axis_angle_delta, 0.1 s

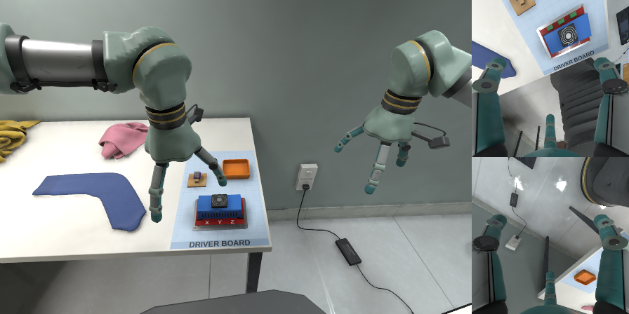R 479 -377 147, 0 0 -100, 0 100 0, 142, tips 0 -82 147, 71 41 147, -71 41 147. L 451 56 168, 0 0 -100, 0 -100 0, 142, tips 0 82 147, 71 -41 147, -71 -41 147. Base. Camera 114 -11 512, 76 -10 -64, -13 -99 0

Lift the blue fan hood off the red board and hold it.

right position: -0.1 -0.1 0.1; rotation: 0.18 -0.98 0.01 0.2
left position: -0.1 -0.1 0.1; rotation: -0.04 -0.99 0.15 0.2
base: 2.8 1.4 -2.7
